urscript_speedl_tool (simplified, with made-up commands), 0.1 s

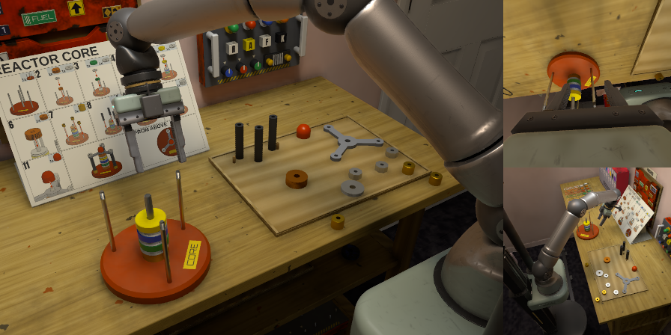R -155 483 700, 20 88 -43, 91 0 42, 65. Base. Camera 1479, 1 58 82, 100 -1 0

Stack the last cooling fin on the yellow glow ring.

speedl(in_tool([0.029, 0.229, -0.017, 0.03, 0.06, 0.16]), a=5)
rq_move(103)
set_base([0.000, 0.000, 0.00])
